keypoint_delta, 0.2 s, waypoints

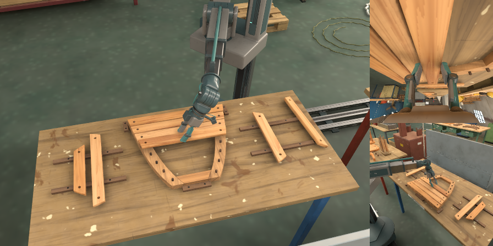R -13 1089 956, -47 88 -11, 22 0 -98, 45. Base. Camera 1156, 0 73 69, 100 0 0

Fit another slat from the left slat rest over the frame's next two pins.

R501507501502500491498500509 B500500500
